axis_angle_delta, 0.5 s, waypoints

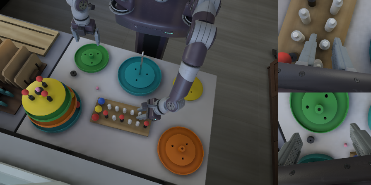R 260 -322 182, 0 0 -100, 0 100 0, 94. L 544 1 42, 4 -58 -82, -100 -7 0, 32. Base. Camera 837 -24 887, -44 0 -90, -16 98 8

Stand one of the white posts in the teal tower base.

right position: 0.0 -0.1 -0.1
left rotation: 0.49 0.86 0.11 0.4; gripper: 0.9
base: 0.1 -0.1 0.0
